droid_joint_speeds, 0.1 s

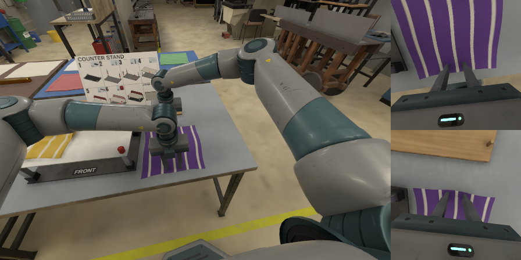R joints 98 16 -115 79 -78 70 68, 684 -77 13, 0 0 -100, -16 -99 0, 42. L joints 88 11 -99 113 -96 82 93, 463 -43 13, 0 0 -100, -16 -99 0, 42. Torso joints 650. Base. Camera 132 -26 556, 66 -22 -72, -31 -95 0

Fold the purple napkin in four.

[0.00, -0.01, 0.00, -0.02, 0.01, 0.01, -0.02, 0.67, 0.00, 0.00, 0.00, -0.01, 0.01, 0.00, -0.02, 0.68, -0.003, 0.000, 0.000, 0.00]
